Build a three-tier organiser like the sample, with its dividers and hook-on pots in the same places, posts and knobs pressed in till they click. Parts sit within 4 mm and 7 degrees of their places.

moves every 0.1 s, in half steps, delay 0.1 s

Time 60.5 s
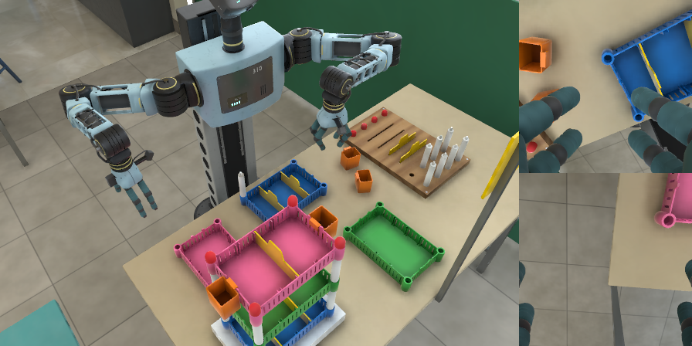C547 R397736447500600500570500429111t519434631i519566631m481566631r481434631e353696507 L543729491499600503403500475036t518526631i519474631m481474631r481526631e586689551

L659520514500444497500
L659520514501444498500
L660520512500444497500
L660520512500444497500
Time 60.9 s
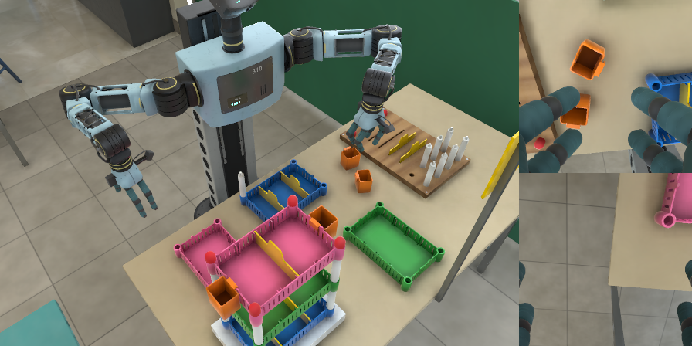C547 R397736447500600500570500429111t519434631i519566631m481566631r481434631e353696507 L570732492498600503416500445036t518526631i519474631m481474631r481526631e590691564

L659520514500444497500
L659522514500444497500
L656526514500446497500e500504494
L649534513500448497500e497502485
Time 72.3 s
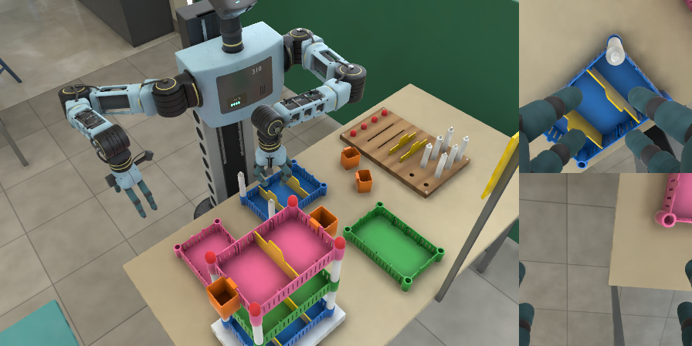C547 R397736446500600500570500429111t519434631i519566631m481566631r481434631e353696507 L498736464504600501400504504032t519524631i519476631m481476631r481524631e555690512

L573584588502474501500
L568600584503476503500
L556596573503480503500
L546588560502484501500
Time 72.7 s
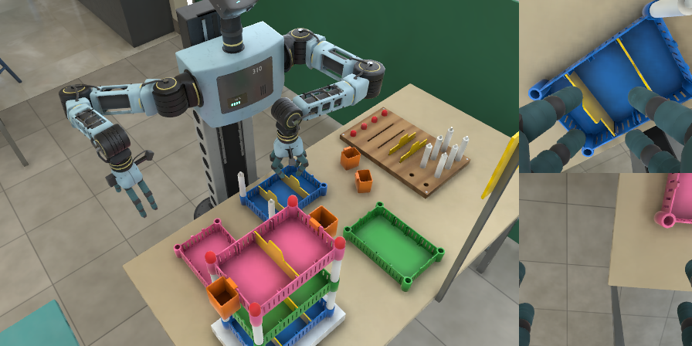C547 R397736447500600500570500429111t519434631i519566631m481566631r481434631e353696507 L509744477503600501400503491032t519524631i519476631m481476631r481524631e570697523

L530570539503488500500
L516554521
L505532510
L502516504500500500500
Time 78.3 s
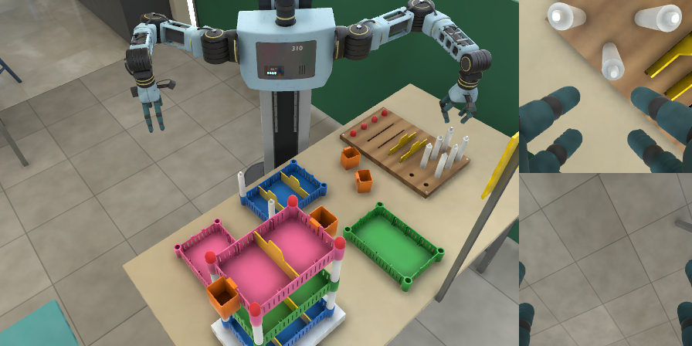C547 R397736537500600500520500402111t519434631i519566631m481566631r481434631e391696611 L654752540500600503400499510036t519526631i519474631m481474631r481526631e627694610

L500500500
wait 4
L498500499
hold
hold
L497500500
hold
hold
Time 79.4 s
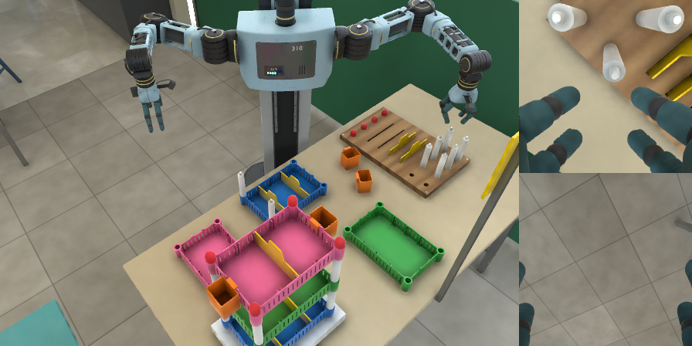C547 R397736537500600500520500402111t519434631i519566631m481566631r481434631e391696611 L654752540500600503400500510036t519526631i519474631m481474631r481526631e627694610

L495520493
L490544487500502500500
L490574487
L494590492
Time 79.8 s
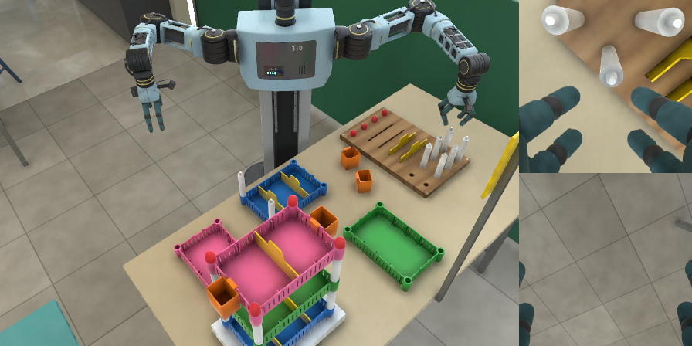C547 R397736537500600500520500402111t519434631i519566631m481566631r481434631e391696611 L653755539500600503400500510036t519526631i519474631m481474631r481526631e628694609

L498596499e509510486
L500592500e509512486
L500574500
L500554500
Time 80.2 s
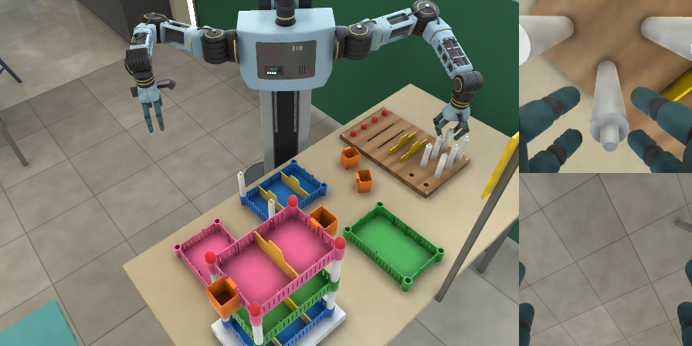C547 R397736537500600500520500402111t519434631i519566631m481566631r481434631e391696611 L652771538500600503401500511036t519526631i519474631m481474631r481526631e629695606

L500528500
hold
L499502502
hold
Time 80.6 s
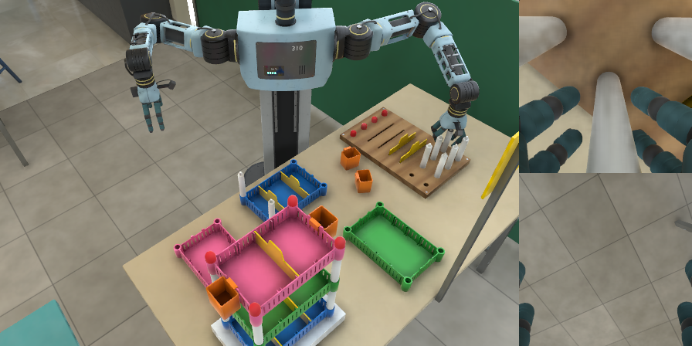C547 R397736537500600500520500402111t519434631i519566631m481566631r481434631e391696611 L652778538500600503401500511036t519526631i519474631m481474631r481526631e630696604

hold
Lt500493500i500506500m500506500r500495500
Lt500487500i500512500m500512500r500489500
Li500512500m500512500r500489500
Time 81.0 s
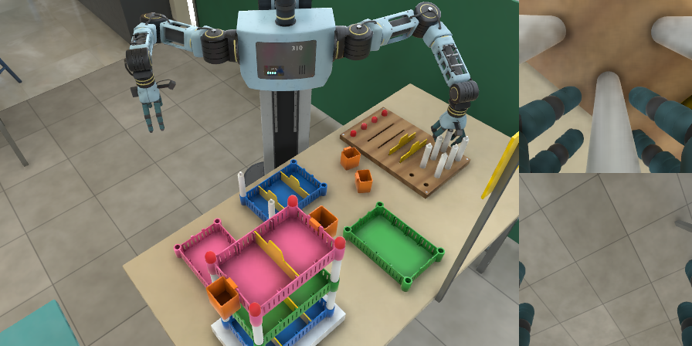C547 R397736537500600500520500402111t519434631i519566631m481566631r481434631e391696611 L652778538500600503401500511029t519522632i519477631m481477631r481523631e630696604

Li500506500m500505500r500496500
L500500500t500500499i500504500m500504500r500496500
Lt500494497i500507497m500505498r500496498
Lt500489496i500513495m500511496r500490496
Lt500486495i500517492m500514493r500486494
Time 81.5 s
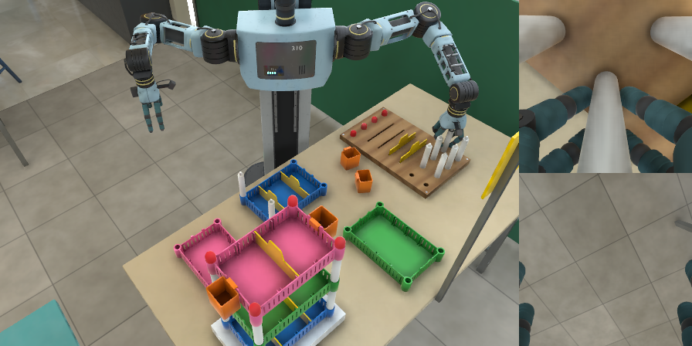C547 R397736537500600500520500402111t519434631i519566631m481566631r481434631e391696611 L652778538500600503401500511016t519517631i519484632m481486631r481514631e630696604

Lm500511495
Lm500506497r500494497
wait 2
L500476500
L500448500
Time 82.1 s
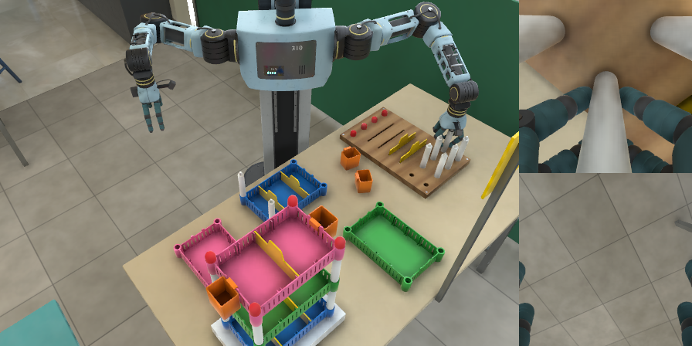C547 R397736537500600500520500402111t519434631i519566631m481566631r481434631e391696611 L652778538500600503401500511014t519515631i519485631m481494627r481507627e630696604

L498408499
L494378498500502500500e487496525
L481360492500508500500
L465356483500516500500
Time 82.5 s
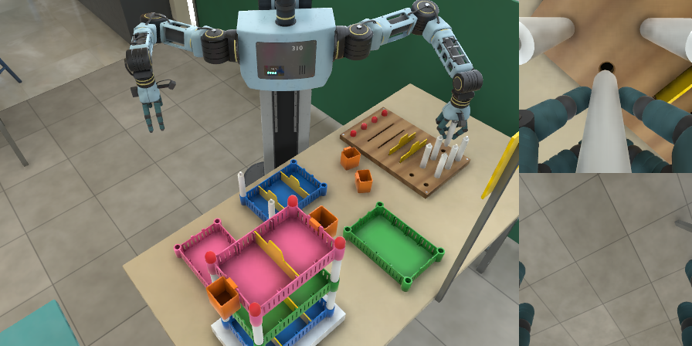C547 R397736537500600500520500402111t519434631i519566631m481566631r481434631e391696611 L652765538500600502401500511014t519515631i519484631m481494627r481507627e629694607

L435374469500530500500
L408400457502542501500
L383438443502554501500e523504457
L370470437502562501500e529506435
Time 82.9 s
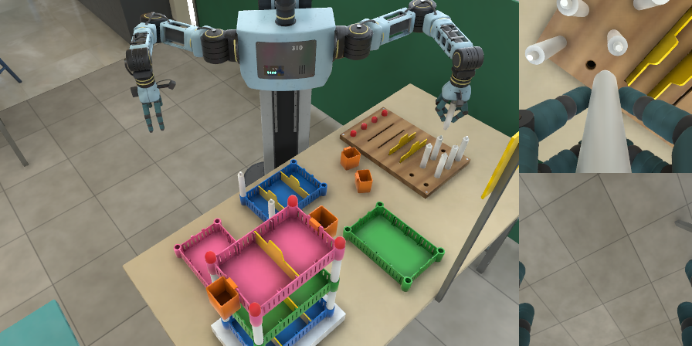C547 R397736537500600500520500402111t519434631i519566631m481566631r481434631e391696611 L643743533501600502403501525014t519515631i519484631m481494627r481507627e629693607

L362496434502566501500e532506425
L360510434502566501500e532504409
L356516438500566503500
L353518444499568502500
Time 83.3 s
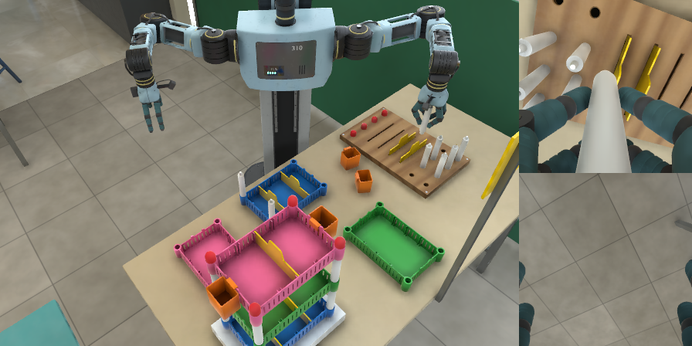C547 R397736537500600500520500402111t519434631i519566631m481566631r481434631e391696611 L623739524502600502416501555014t519515631i519484631m481494627r481507627e634694595

L351518453499568502500
L348520460499568502500
L346520469500568503500
L345520479500568503500
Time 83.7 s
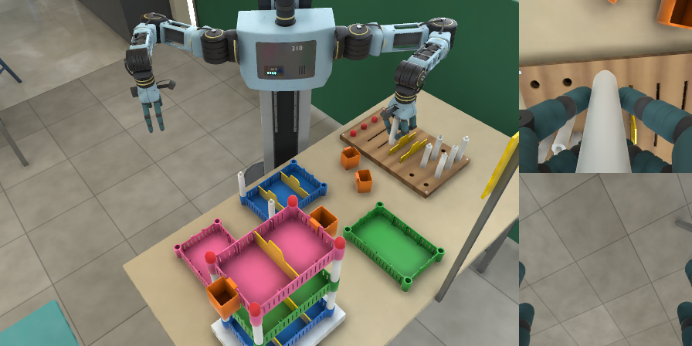C547 R397736537500600500520500402111t519434631i519566631m481566631r481434631e391696611 L595743513504600501449501586014t519515631i519484631m481494627r481507627e637695574

L344518489500570503500
L342518498499568504500e446514350
L343518506499568504500e428510353
L342518513500568503500e413512356
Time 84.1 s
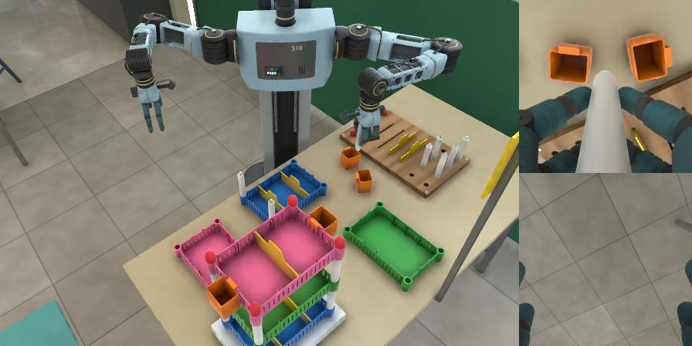C547 R396736537500600500520500402111t519434631i519566631m481566631r481434631e391696611 L568746510504600500487500599014t519515631i519484631m481494627r481507627e632698548

L345518519499568502500e393512363
L346518522500566503500
L349522521500564503500
L357530521500560503500t500489496i500517493r500495498
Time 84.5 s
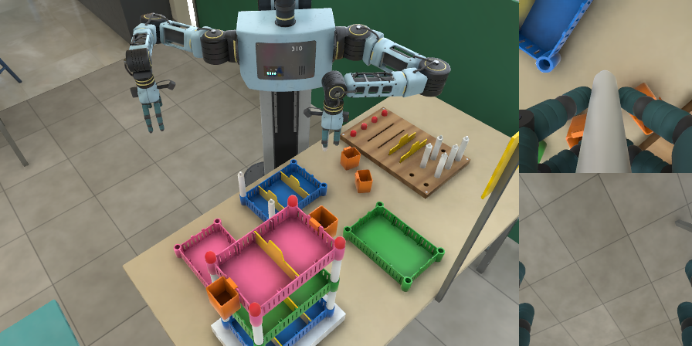C547 R396736536500600500520500402111t519434631i519566631m481566631r481434631e391697611 L542750512503600499526500596014t519515631i519484631m481494627r481507627e615700524

L388550518500548503500
L423568514499534504500
L461570509
L485558506497508503500
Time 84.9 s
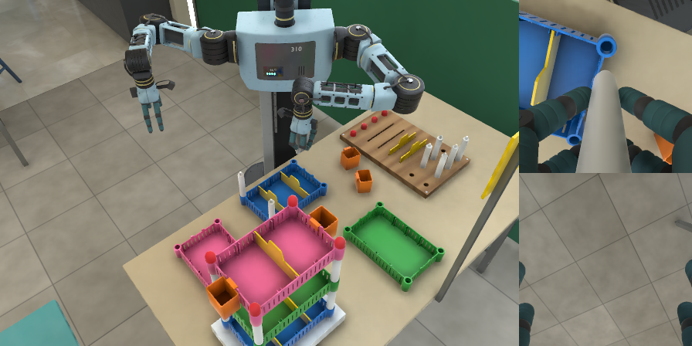C547 R396736537500600500520500402111t519434631i519566631m481566631r481434631e391697611 L521757515503600499554499584014t519515631i519484631m481494627r481507627e596704512

L497536503
hold
hold
hold
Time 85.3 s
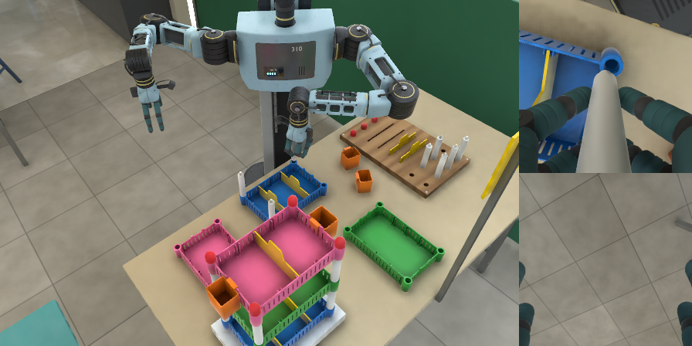C547 R396736537500600500520500402111t519434631i519566631m481566631r481434631e391697611 L519765515502600498557501582014t519515631i519484631m481494627r481507627e594708511

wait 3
L503500503
L505500504
hold
hold
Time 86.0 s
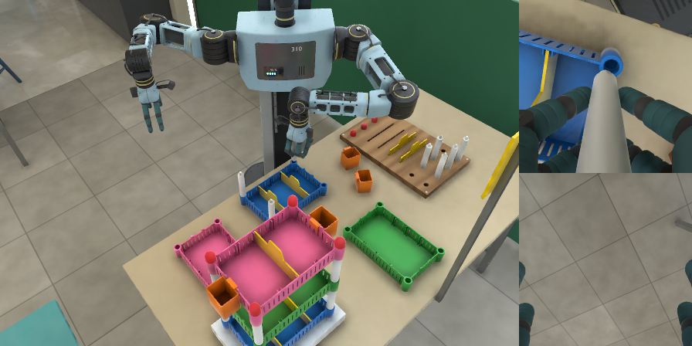C547 R396736537500600500520500402111t519434631i519566631m481566631r481434631e391697611 L519765515502600498557501582014t519515631i519484631m481494627r481507627e594708512

hold
Li500518492
hold
L501506508
L500514513501500498500
L498524514
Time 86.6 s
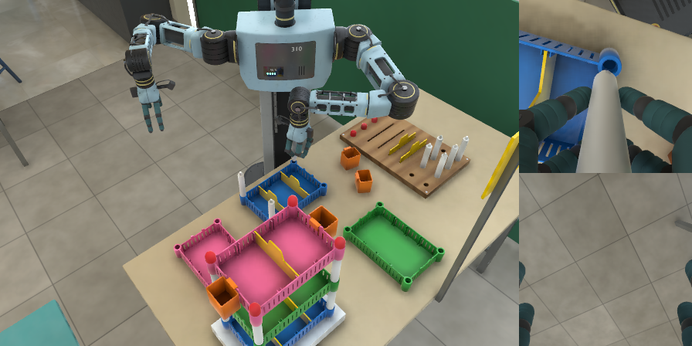C547 R396736537500600500520500402111t519434631i519566631m481566631r481434631e391697611 L519766516502600498557501582014t519515631i519484631m481494627r481507627e594709512

L499528510
L500528506
L502528504
L503528503
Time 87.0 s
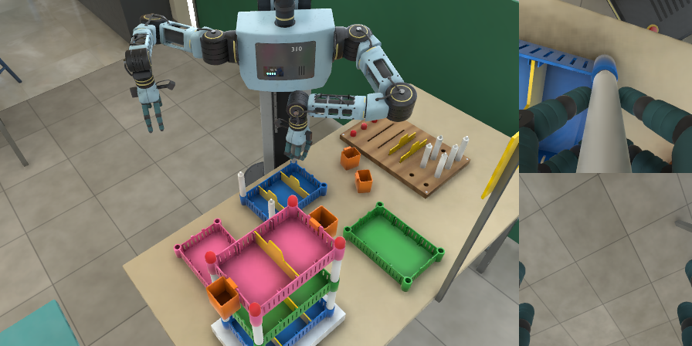C547 R396736537500600500520500402111t519434631i519566631m481566631r481434631e391697611 L518771517503600499557500582014t519515631i519484631m481494627r481507627e593711512

L503526503e496504502
L503518503
hold
L503516500i500517494
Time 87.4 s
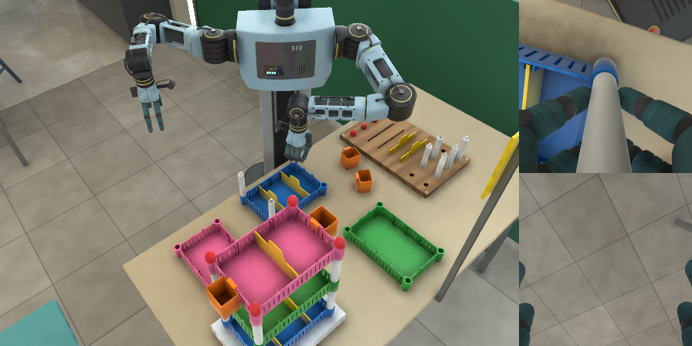C547 R396736537500600500520500402111t519434631i519566631m481566631r481434631e391696611 L518773518502600499557500582014t518514631i519484631m481494627r481507627e593711512

hold
hold
L503520500
L503522500
L503522500498500496500
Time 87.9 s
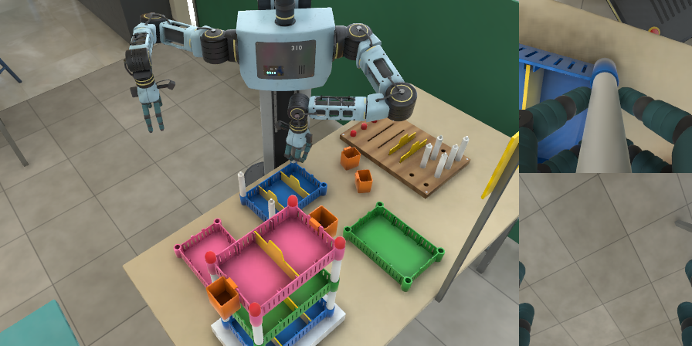C547 R396736537500600500520500402111t519434631i519566631m481566631r481434631e391696611 L518773518501600499557500582014t518514631i519484631m481494627r481507627e594711512

hold
hold
hold
L504514501t500494498i500509497m500503499r500497499
L504506501t499500500i500499500m500501500r500501500
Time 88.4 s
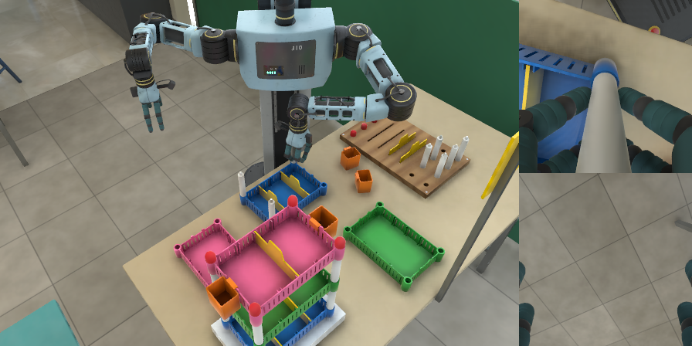C547 R396736537500600500520500402111t519434631i519566631m481566631r481434631e391696611 L518773517502600499557500582014t518514631i519484631m481494627r481507627e593711512

L503502500t500502500i500498500m500498500r500502500
L503498500t500504500i500496500m500496500r500504500
L503496500t501511500i500490500m500487502r500512502
L502488501m500485503r500514503
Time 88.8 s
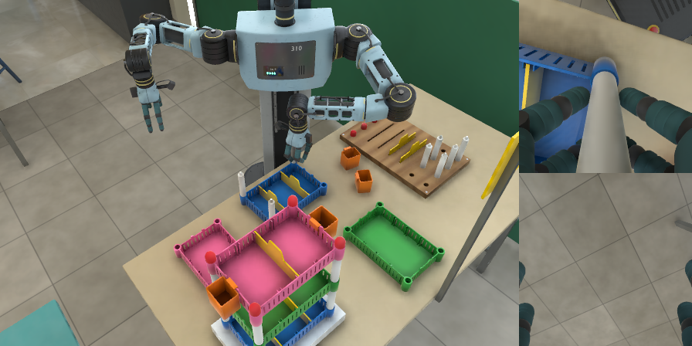C547 R396736537500600500520500402111t519434631i519566631m481566631r481434631e391696611 L519773517503600499557500582021t518518631i519480631m481491628r481510628e593711512

L502470501i500495500m500486502r500512502
L502444501t500502500i500499500m500491502r500508502
L503408503r500505501
L502378501m500497501
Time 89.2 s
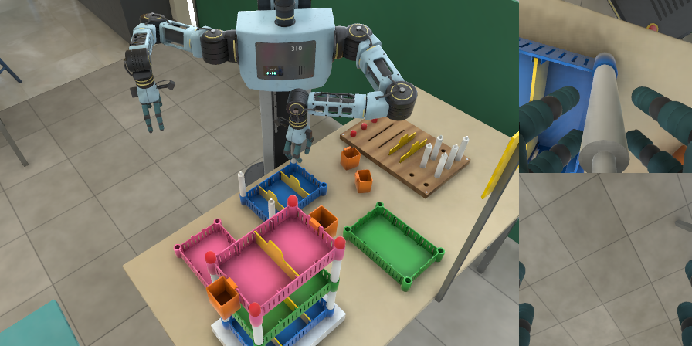C547 R396736536500600500520500402111t519434631i519566631m481566631r481434631e391696611 L519766517503600498557500582036t519526631i519474631m481477631r481523631e593709511

L507358501500498500500
L517350501500496500500e508428496
L540356499500486500500r500501500e531408513
L568368497501476498500e558410531
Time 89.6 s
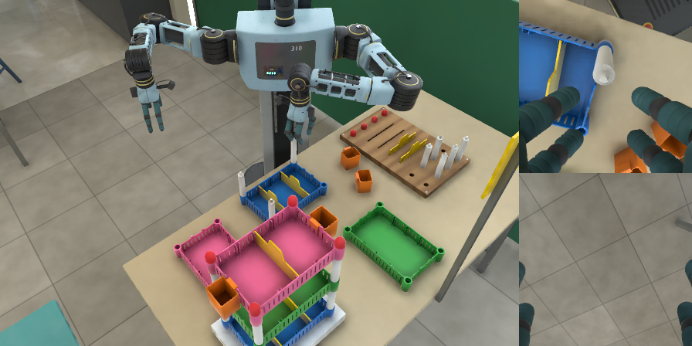C547 R396736536500600500520500402111t519434631i519566631m481566631r481434631e391696611 L520742517502600498555501583036t519526631i519474631m481475631r481525631e594699510

L600398496501464498500e591436553
L629428493503456500500
L646466492502450501500
L654492491501446498500
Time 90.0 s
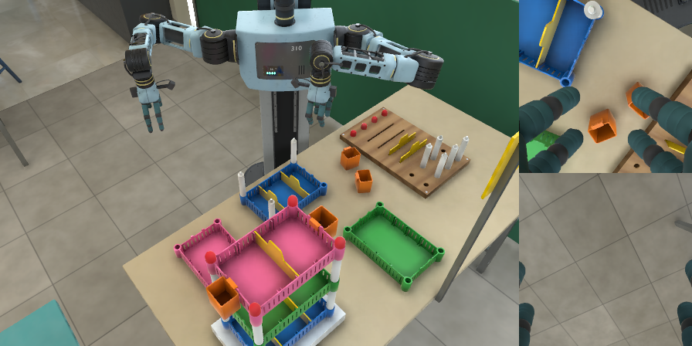C547 R396736537500600500520500402111t519434631i519566631m481566631r481434631e391696611 L537725516502600499537500593036t519526631i519474631m481475631r481526631e608688518

L657510491501444498500
L657516494500444497500
L657518497500444497500
L657518499500444497500
